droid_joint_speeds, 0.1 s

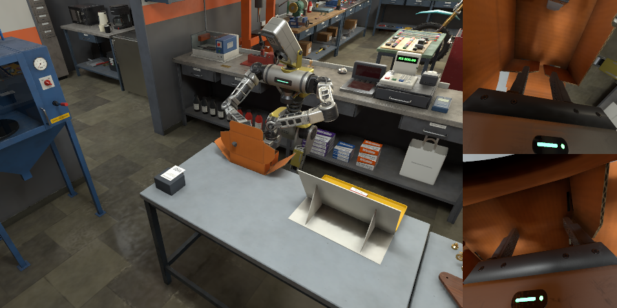R joints 51 14 -69 83 51 -93 57, 436 -34 815, 1 0 -100, 6 -100 0, 90. L joints 89 35 -109 102 84 -71 -18, 424 131 884, 2 0 -100, -100 -5 -2, 42. Torso joints 444. Base. Camera 1669 894 1883, -63 -53 -56, -63 78 -3

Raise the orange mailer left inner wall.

[0.00, 0.00, 0.00, -0.01, 0.00, 0.00, 0.00, 0.18, 0.00, 0.04, -0.06, 0.17, -0.32, 0.10, 0.26, 0.62, 0.000, 0.000, 0.000, 0.00]
